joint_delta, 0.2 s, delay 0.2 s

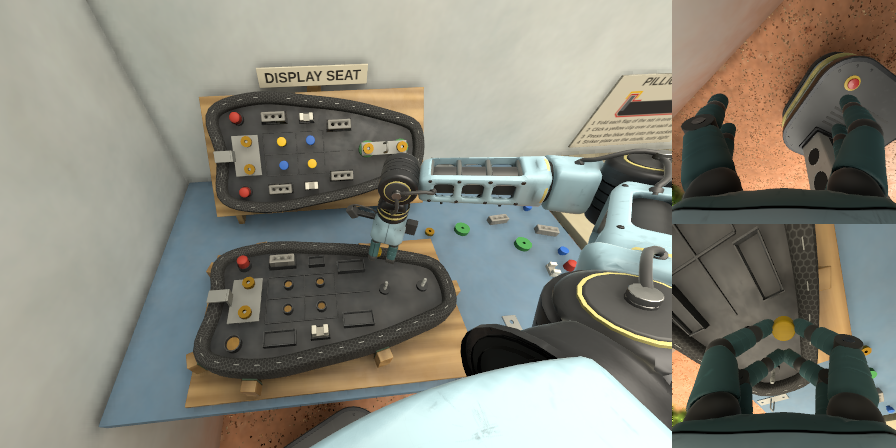R joints 68 77 -85 122 -103 79 -87, 379 -306 925, 0 0 -100, 68 -73 0, 16, tips 18 -16 130, 19 16 130, -19 4 127, -19 -5 127. L joints -21 28 -41 51 -163 18 -30, 63 318 485, 0 0 -100, 48 -88 0, 112, tips 19 66 131, 19 -66 131, -19 -66 131, -19 66 131. Torso joints 756. Base. Head -29 50. Camera 119 -38 1452, 56 -31 -77, -48 -88 0

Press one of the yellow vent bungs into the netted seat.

R535229489416481564455485t500523489i500464477m500476483r500525483 L501499499498501499499500
